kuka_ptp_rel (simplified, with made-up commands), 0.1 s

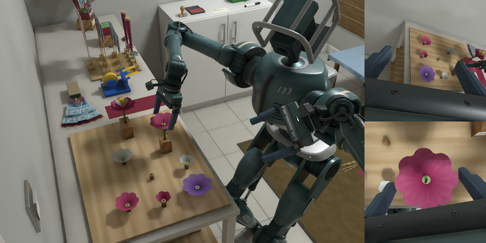R joints 119 66 -108 128 -93 81 65, 412 -254 176, 32 -1 -95, -5 -100 -1, 110. L joints 56 68 -2 137 92 -81 -133, 378 220 386, 75 -49 -45, -41 -87 27, 110. Torso joints 332. Base. Camera 932 735 1021, -41 -68 -61, -84 55 -4

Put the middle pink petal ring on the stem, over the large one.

R: PTP_REL {A1 0.77, A2 -0.67, A3 1.01, A4 -0.87, A5 1.48, A6 1.06, A7 -0.34}
